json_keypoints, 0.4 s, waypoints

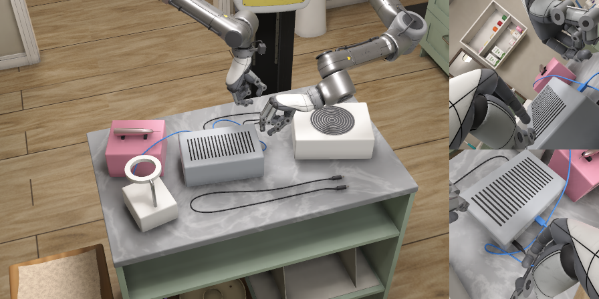R 559 -115 132, 1 55 -84, 32 -79 -51, 7, tips 17 34 122, 18 67 124, 7 47 81, -11 43 71. L 701 -99 133, 24 -53 -82, 9 85 -52, 1, tips 17 -38 133, 18 -62 134, 7 -47 79, -11 -44 70. Base. Camera 2025 -300 1338, -72 4 -69, 8 100 -3
{"right": {"points": [557.3, -180.6, 232.4, 554.5, -104.3, 138.8, 563.2, -125.7, 125.0], "thumb": [17.0, 34.0, 121.8], "index": [18.4, 67.5, 123.9], "middle": [7.0, 46.9, 80.5], "ring": [-10.7, 43.4, 71.2]}, "left": {"points": [672.8, -35.3, 231.1, 702.1, -89.9, 127.9, 700.3, -107.4, 138.6], "thumb": [16.6, -37.8, 132.8], "index": [17.7, -62.2, 134.0], "middle": [6.7, -46.9, 79.2], "ring": [-10.8, -43.5, 70.2]}, "base": [0.0, 0.0, 0.000]}

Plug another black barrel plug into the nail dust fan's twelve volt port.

{"right": {"points": [547.8, -124.1, 238.5, 530.4, -59.8, 137.8, 545.7, -78.8, 126.6], "thumb": [17.0, 34.2, 121.9], "index": [18.4, 67.1, 123.6], "middle": [6.5, 47.0, 80.4], "ring": [-10.6, 42.7, 71.2]}, "left": {"points": [672.6, -35.3, 231.2, 702.2, -87.4, 126.5, 699.9, -109.8, 140.3], "thumb": [15.9, -34.3, 134.3], "index": [16.6, -66.8, 135.5], "middle": [6.7, -46.9, 80.4], "ring": [-10.8, -43.5, 71.7]}, "base": [0.1, -0.1, 0.000]}
